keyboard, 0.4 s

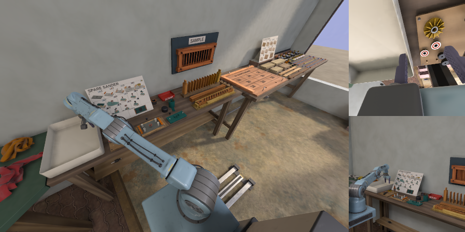R -524 569 501, 0 100 0, 85 0 53, 63. Base. Camera 686, 0 70 72, 100 0 0

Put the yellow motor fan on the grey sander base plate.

> d20 f8 w15
